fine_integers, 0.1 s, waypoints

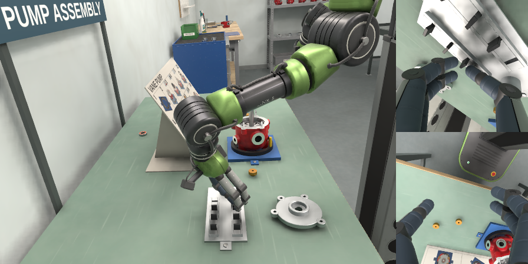R 161 -194 1000, 0 0 -100, -47 88 0, 82, tips 0 -51 145, 12 49 146, -12 49 146. L 377 379 885, -48 1 -88, 61 -72 -34, 10, tips 0 14 145, 12 -14 146, -12 -13 146. Base. Camera 328 933 1319, 20 -89 -41, -98 -18 -9
16090,-19380,100038,-7687,30437,28,8226,0,-5052,14546,1152,4886,14618,-1152,4882,14622,37746,37881,88541,-26584,-10746,6657,1001,0,1369,14517,1151,-1372,14643,-1152,-1311,14645,0,0,0

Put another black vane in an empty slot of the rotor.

16041,-19426,100032,-7772,30415,50,8229,0,-5027,14539,1152,4921,14616,-1152,4916,14620,37672,37877,88492,-26584,-10751,6642,164,0,988,14528,1152,-872,14643,-1152,-811,14645,-39,10,10
